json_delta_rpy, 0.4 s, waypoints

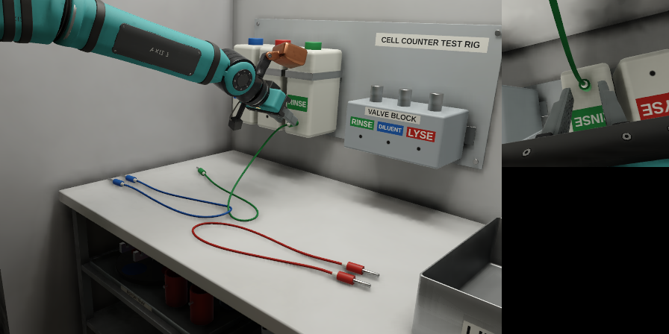R 863 130 186, 81 19 -55, -23 97 0, 34. Camera 167 -813 421, 51 81 -30, 85 -53 3

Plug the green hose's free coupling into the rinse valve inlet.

{"arm": {"position": {"x": -60.9, "y": 14.5, "z": 10.6}, "rotation": {"roll": -0.7, "pitch": 3.6, "yaw": 10.2}}}
